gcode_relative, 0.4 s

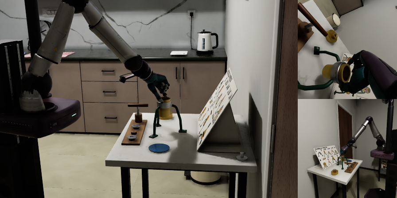R 410 426 160, 51 4 -86, -9 100 0, 35, tips 15 12 124, 15 81 125, 6 43 72, -10 40 63, -21 39 58. Base. Camera 1043 -1085 630, -41 87 -28, 91 42 -3

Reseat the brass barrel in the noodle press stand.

G91 G1 X0.0 Y0.7 Z13.6 A0.0 B0.0 C0.3 S18.9
M100 (thumb) 0.1 6.9 -0.7
M100 (index) 0.5 -6.8 -0.6
M100 (middle) 0.0 0.1 -2.5
M100 (ring) 0.0 0.5 -1.3
M100 (little) -0.2 1.0 -0.8
